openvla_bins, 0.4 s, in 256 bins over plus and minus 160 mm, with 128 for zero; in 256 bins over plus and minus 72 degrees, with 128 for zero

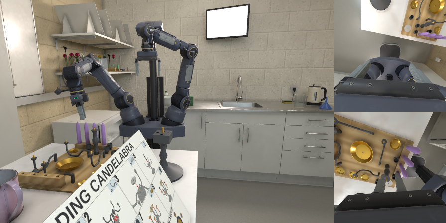R -431 28 1000, 13 96 23, -21 -20 96, 26. L -107 -216 1115, 1 98 20, -100 0 6, 110. Base. Camera 1330, -1 -98 -20

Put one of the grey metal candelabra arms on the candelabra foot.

129 174 104 128 158 131 60 128 128 128 128 128 128 255 128 128 128
